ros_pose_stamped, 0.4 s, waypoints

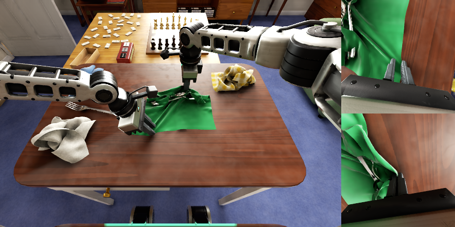R 562 -62 821, 3 0 -100, 100 1 3, 2. L 369 64 816, 0 -43 -90, -100 0 0, 16. Base. Head 0 54. Camera 112 0 1260, 58 0 -81, 0 -100 0
right_pose: {position: {x: 0.5618, y: -0.0622, z: 0.8209}, orientation: {x: 0.704, y: 0.710, z: 0.011, w: 0.009}}
right_gripper: {position: 0.0021}
left_pose: {position: {x: 0.3690, y: 0.0643, z: 0.8162}, orientation: {x: 0.690, y: -0.690, z: 0.156, w: 0.156}}
left_gripper: {position: 0.0159}
base: {forward: 0.0000, left: 0.0000, turn_left: 0.000}
head: {pan: 0.000, tilt: 0.950}

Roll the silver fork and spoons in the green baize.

right_pose: {position: {x: 0.5627, y: -0.0622, z: 0.8209}, orientation: {x: 0.704, y: 0.710, z: 0.014, w: 0.013}}
right_gripper: {position: 0.0161}
left_pose: {position: {x: 0.3683, y: 0.0647, z: 0.8132}, orientation: {x: 0.690, y: -0.690, z: 0.154, w: 0.156}}
left_gripper: {position: 0.0160}
base: {forward: -0.0001, left: 0.0000, turn_left: 0.000}
head: {pan: 0.002, tilt: 0.952}
